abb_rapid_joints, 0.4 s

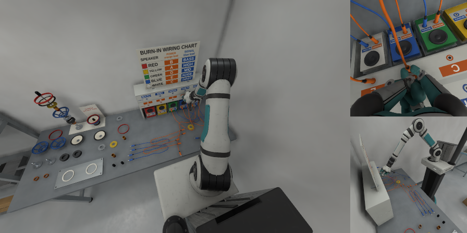R joints 22 42 106 -77 -19 41, 702 -178 176, 65 8 -75, 70 30 64, 23, tips 0 37 64, -16 13 82, 7 7 141, -12 0 138, 14 2 78. Torso joints 780. Base. Camera 13 161 919, 57 -20 -80, -33 -94 0
MoveAbsJ [22.5,41.5,105.6,-77.0,-19.2,40.8], vmax, fine, tool0;
g_MoveTo 23.3;
Set_thumb [0.0,36.7,63.8];
Set_index [-15.6,13.0,81.6];
Set_middle [7.4,6.9,140.5];
Set_ring [-12.1,-0.3,138.3];
Set_little [13.9,2.4,77.8];
Set_torso [780.0];
Set_base [0.0,0.0,0.0];

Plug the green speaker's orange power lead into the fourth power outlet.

MoveAbsJ [22.5,41.5,105.6,-76.9,-19.2,40.8], vmax, fine, tool0;
g_MoveTo 29.4;
Set_thumb [0.0,33.9,89.2];
Set_index [5.9,-2.1,23.6];
Set_middle [11.4,13.9,140.5];
Set_ring [-14.1,8.8,138.3];
Set_little [-4.7,4.8,19.5];
Set_base [0.1,0.0,0.0];
